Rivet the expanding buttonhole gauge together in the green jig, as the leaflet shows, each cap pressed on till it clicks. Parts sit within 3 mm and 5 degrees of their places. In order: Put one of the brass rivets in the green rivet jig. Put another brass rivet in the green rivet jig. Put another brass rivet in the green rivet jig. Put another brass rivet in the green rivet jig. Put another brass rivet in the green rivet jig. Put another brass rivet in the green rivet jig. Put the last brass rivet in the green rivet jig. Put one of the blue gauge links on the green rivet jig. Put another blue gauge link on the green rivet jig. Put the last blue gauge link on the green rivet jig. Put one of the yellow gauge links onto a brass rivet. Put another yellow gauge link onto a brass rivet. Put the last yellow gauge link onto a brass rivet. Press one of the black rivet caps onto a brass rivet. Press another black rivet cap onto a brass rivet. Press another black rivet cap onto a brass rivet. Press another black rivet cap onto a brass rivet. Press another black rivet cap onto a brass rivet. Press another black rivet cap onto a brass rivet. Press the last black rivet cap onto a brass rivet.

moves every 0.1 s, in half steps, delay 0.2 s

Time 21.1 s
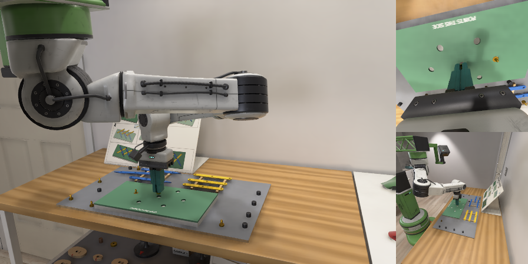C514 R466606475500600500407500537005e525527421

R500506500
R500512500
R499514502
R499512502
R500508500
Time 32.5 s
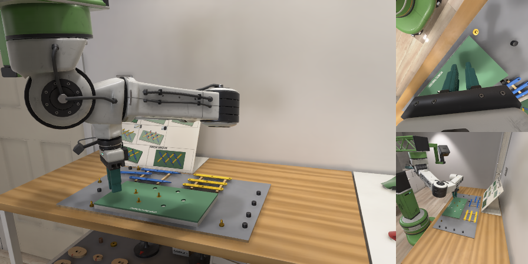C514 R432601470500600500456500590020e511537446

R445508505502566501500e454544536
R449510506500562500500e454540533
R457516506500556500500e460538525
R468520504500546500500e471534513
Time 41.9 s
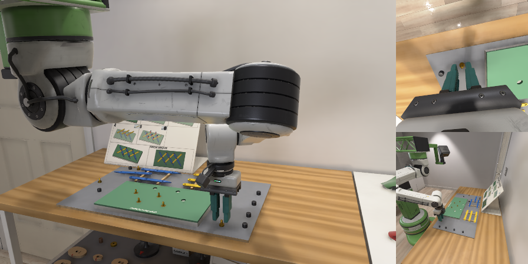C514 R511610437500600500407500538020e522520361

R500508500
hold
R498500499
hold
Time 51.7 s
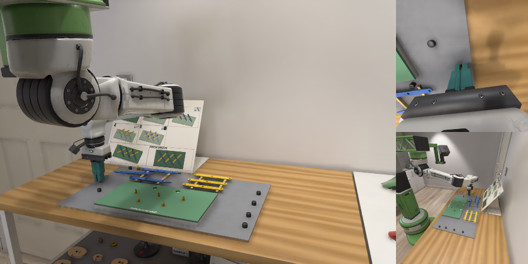C514 R406612518500600500407500537005e476536478

R544450477
R573466464e568484460
R590484454e581494445
R597494451
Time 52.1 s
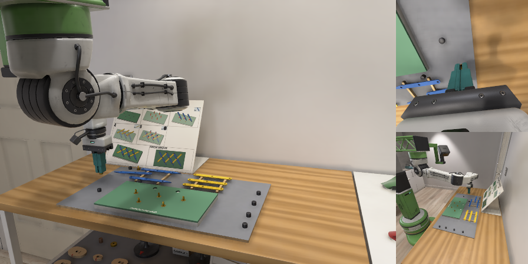C514 R409604517500600501407500537005e481530476

R598498449
R599500448
R598500449
R598500449
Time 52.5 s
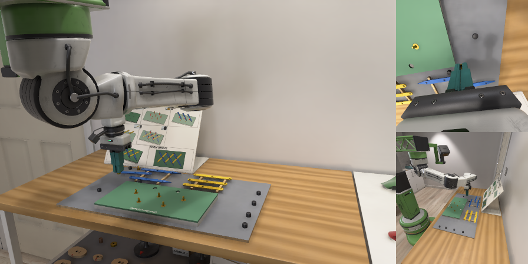C514 R430601506500600501407499537005e499529463

R593504453
R582510458e550500420
R563514467e535506437
R545520475e520508458
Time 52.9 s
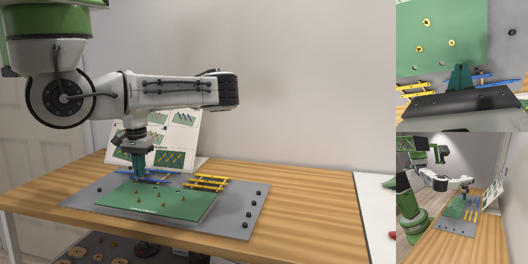C514 R450601496500600500407500537005e514526445

R525520486e508510479
R511514495
R503506500
hold
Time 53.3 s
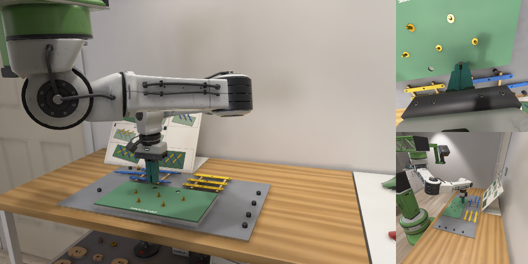C514 R460605491500600500407500537005e519528435

R500500500
hold
hold
R500506500
R500512500
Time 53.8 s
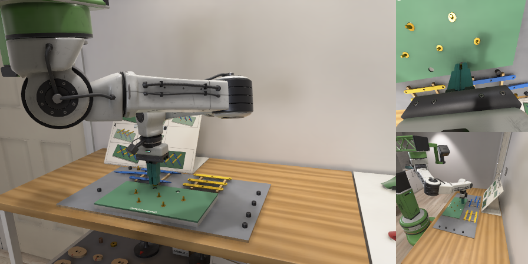C514 R461606491500600500407500537005e519529435

R498514499
R498512499
R500508500
R500506500
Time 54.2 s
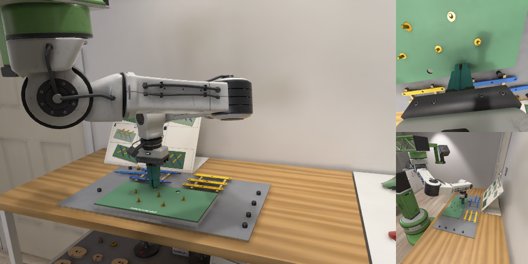C514 R460608491500600500407500537005e519530435

hold
hold
hold
R500498500500500500510
R500500500500500500508
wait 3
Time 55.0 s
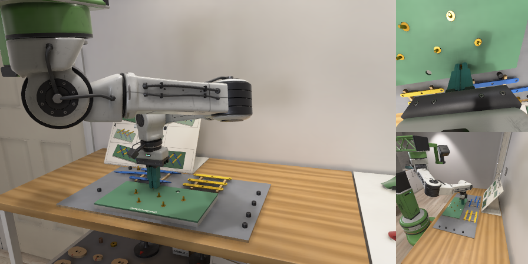C514 R460609491500600500407500537005e519531435

hold
R500490500
R500476500
R495466511500502500500
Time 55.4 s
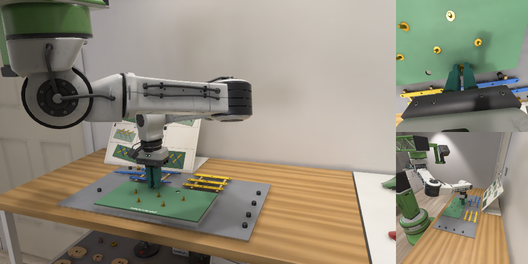C514 R460609491500600500407500537013e519531435

R486462534500504500500
R474468560500504500500
R466480582500506500500
R460492594500508500500
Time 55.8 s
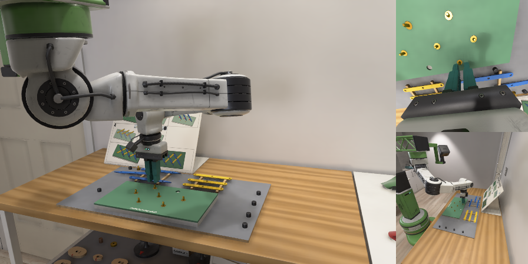C514 R459603494500600500408500538013e518527438

R456496599500510500500
R457498597501510498500
R457500597501508498500
R459500599503508500500
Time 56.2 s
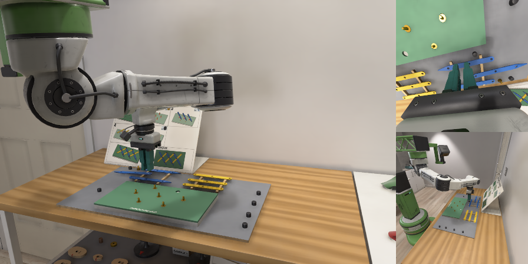C514 R452601510500600500409500542013e508527454

R459502599502508501500
R461508592502508501500
R466516582501508498500
R476522561501506498500
